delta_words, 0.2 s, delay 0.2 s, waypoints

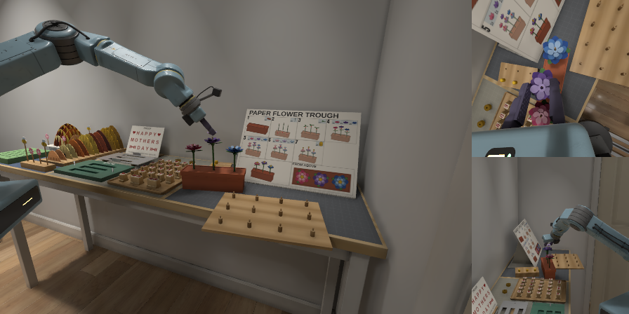R -76 102 692, 62 77 13, 23 -2 -97, 31. Camera 1084, 0 26 97, 100 -2 0

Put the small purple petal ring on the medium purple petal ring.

R down 12 tipaway 0 close 1
